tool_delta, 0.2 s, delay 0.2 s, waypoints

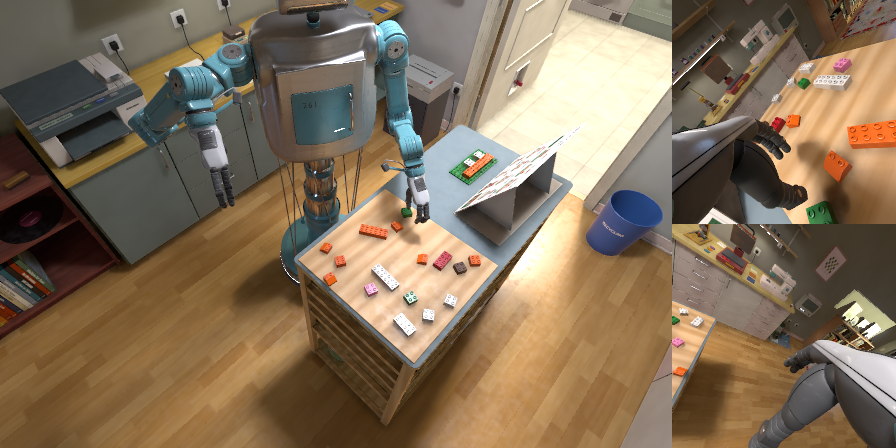R -258 657 619, 0 100 0, 26 0 -96, 96, tips 15 -12 123, 21 106 124, 4 106 125. L 253 1019 821, -1 100 0, -40 -1 92, 51, tips 15 -14 125, 24 -80 126, 6 -80 126. Base. Camera 1099, -1 80 61, 100 1 0

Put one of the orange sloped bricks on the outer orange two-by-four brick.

R501499500500500500500 L552510516501499479501t500500500i500500500 B500500500
